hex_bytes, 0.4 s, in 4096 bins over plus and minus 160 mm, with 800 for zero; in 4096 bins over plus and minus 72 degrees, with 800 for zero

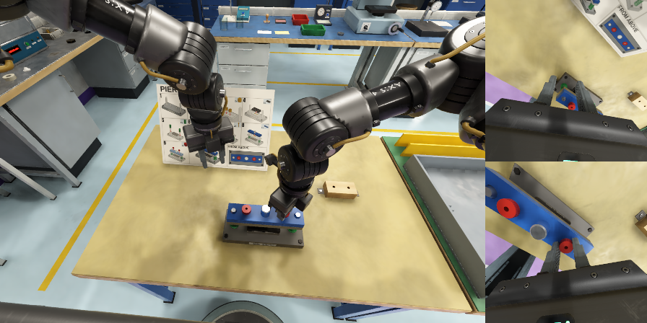R 114 500 258, 0 100 0, 70 0 72, 25. L -81 419 369, 0 100 0, 94 0 35, 38. Base. Camera 630, 0 75 66, 100 0 0

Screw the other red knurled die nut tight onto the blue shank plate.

7FF8037F58037FE7FFA2A800800800800800800A80800800800
